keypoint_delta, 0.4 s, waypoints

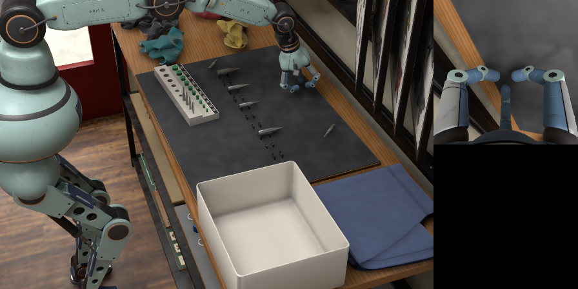R 229 1103 1676, 28 96 5, -84 22 50, 24, tips 0 -20 132, 17 10 132, -17 10 132. Base. Camera 1151, -2 62 78, 100 3 0

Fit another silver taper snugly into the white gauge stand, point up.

R500500500504500498497502503t500501500i500500500m500500500 B499435499
